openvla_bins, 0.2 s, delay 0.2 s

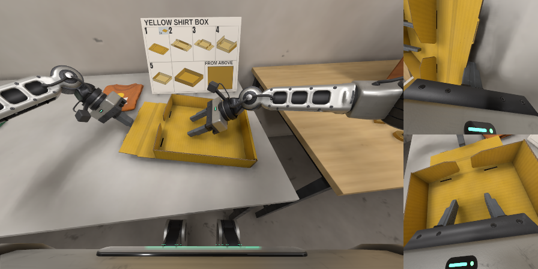R -31 -31 474, -82 32 48, 6 -78 63, 61. L -247 -33 494, 57 54 62, -82 33 46, 0. Base. Head 0 52. Camera 400, 0 -62 -78

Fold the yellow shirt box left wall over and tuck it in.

128 131 132 128 128 128 142 129 128 128 128 128 128 0 128 128 128 128 128
